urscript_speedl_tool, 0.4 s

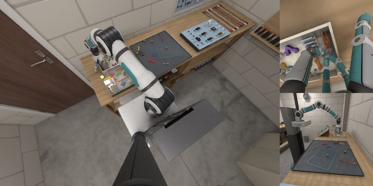R -381 783 618, -2 100 2, -73 -3 68, 17, tips 0 -17 146, 109 -35 133, 10 13 147, -10 13 147, -109 -35 133. Base. Camera 824, 0 93 36, 100 0 0

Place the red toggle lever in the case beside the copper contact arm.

speedl(in_tool([-0.005, -0.003, -0.059, 0.00, 0.00, 0.02]), a=5)
rq_move(220)
set_thumb([0.000, -0.007, 0.000])
set_index([0.000, 0.001, -0.001])
set_middle([0.004, 0.008, 0.000])
set_ring([-0.005, 0.007, 0.000])
set_little([-0.002, -0.001, -0.005])
set_base([0.000, 0.000, 0.000])
